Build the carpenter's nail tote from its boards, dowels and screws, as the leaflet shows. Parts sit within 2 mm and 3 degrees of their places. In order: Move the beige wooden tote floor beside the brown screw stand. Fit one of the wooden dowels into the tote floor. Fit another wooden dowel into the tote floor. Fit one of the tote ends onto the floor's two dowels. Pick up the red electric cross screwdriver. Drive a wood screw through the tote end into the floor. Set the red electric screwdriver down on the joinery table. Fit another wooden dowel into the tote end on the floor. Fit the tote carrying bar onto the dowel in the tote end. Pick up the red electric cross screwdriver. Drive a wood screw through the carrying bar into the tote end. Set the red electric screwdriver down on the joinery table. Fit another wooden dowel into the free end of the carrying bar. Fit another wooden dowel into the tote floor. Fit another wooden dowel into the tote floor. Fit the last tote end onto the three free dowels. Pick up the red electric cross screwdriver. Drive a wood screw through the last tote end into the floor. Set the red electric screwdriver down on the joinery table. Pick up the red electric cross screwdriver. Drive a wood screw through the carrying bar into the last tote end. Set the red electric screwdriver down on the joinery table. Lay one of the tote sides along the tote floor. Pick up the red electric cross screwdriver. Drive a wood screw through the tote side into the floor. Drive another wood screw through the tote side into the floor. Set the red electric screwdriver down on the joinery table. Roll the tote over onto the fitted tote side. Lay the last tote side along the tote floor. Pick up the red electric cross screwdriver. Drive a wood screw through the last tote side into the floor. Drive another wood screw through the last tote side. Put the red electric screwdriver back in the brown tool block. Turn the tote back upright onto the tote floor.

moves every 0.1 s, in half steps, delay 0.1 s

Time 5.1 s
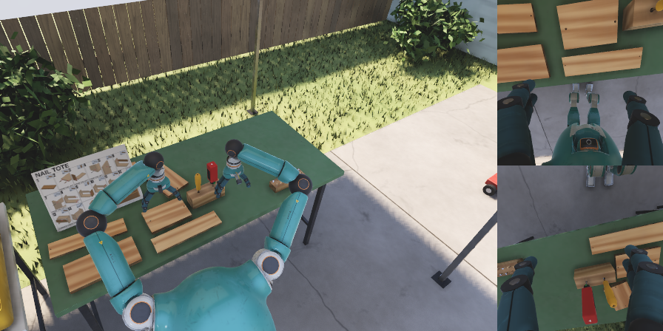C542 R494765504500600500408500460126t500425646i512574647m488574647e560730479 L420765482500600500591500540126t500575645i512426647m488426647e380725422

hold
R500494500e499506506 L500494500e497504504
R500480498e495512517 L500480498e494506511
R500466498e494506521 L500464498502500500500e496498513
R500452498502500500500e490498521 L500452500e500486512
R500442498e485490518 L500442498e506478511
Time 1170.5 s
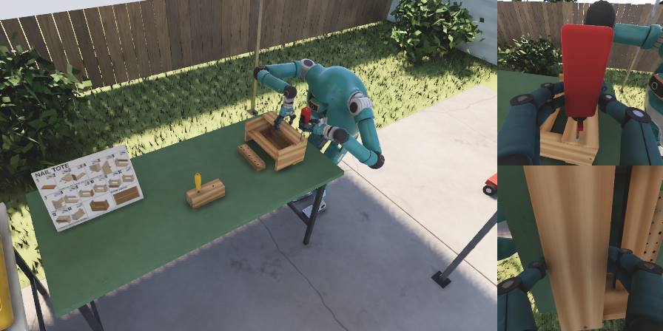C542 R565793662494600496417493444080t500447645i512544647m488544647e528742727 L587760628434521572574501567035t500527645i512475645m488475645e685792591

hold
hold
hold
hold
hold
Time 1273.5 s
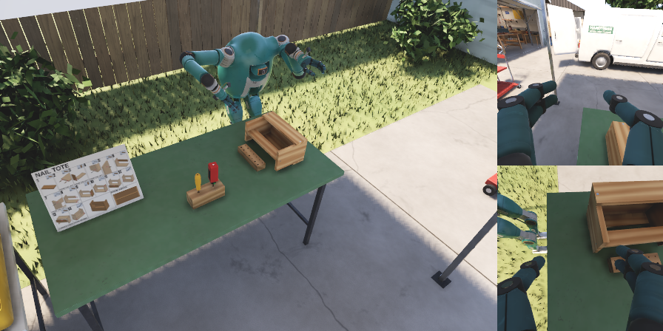C542 R485771683557579523548491413106t500438646i512561647m488561646e416727735 L607717692563521425423500436069t500544645i512457646m488458646e597762777

B501513478
B501516474
B500518469
B500520465
B501522461
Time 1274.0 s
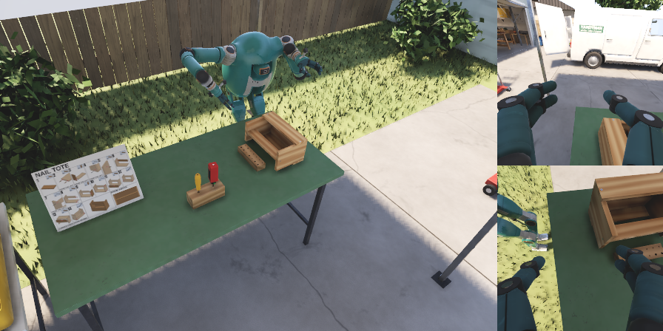C542 R477771691559579517539491408106t500438646i512561647m488561646e413727750 L600717687554521419417500444069t500544645i512457646m488458646e598762772

B501525458
B501527454
B501529450
B502531447
B502532444
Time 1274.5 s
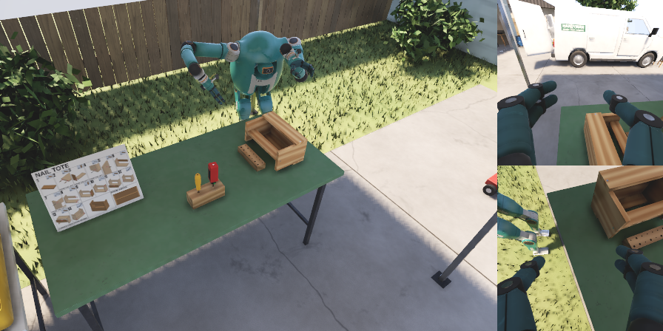C542 R465771706561579506522491403106t500438646i512561647m488561646e413727776 L585717681539521410408500460069t500544645i512457646m488458646e598762765

B502534441
B502535439
B502536437
B502537436
B502539434
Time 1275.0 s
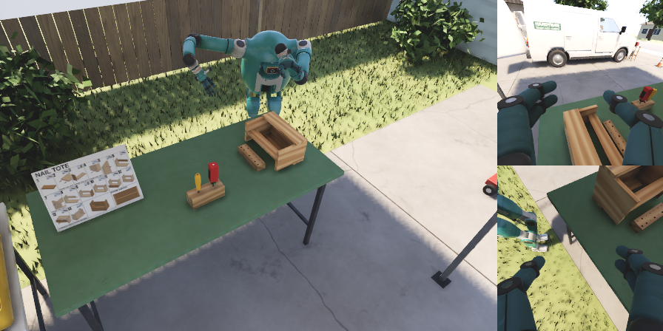C542 R454771729560579492499491400106t500438646i512561647m488561646e419727808 L564717676517521404402500482069t500544645i512457646m488458646e597762755

B502540432
B503540431
B503540431
B503540431
B503540431
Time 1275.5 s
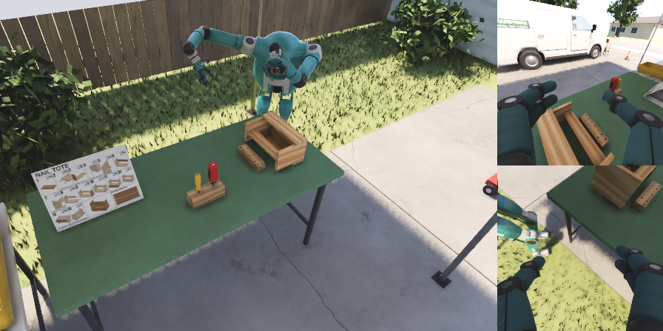C542 R448771756556579477473491404106t500438646i512561647m488561646e434727842 L541717677492521403400500508069t500544645i512457646m488458646e593762745

B502539431
B502539432
B502539433
B503538435
B502537436
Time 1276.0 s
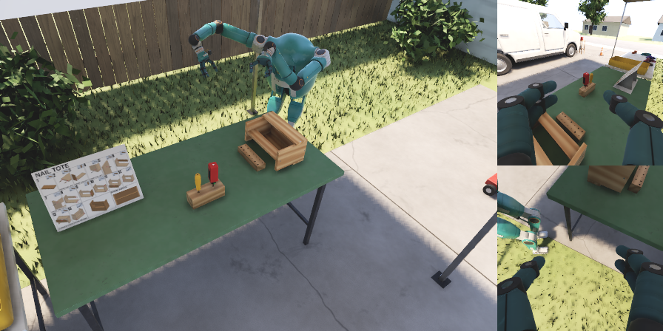C542 R449771784549579463450491414106t500438646i512561647m488561646e458727870 L519717684468521408406499533069t500544645i512457646m488458646e586762736

B502536438
B502534440
B502533443
B502532446
B501530449
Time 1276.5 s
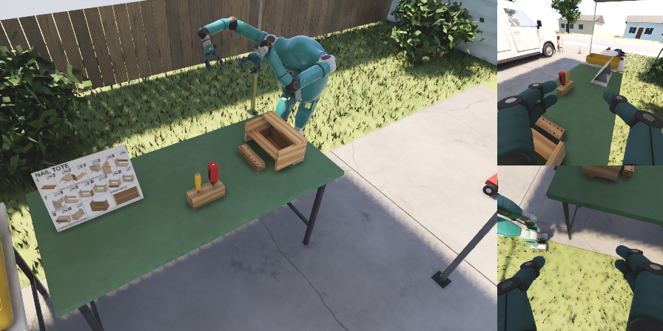C542 R455771807539579453432491427106t500438646i512561647m488561646e483727889 L502717694448521417415500553069t500544645i512457646m488458646e579762730

B501528452
B501526455
B501523459
B501521463
B501519467
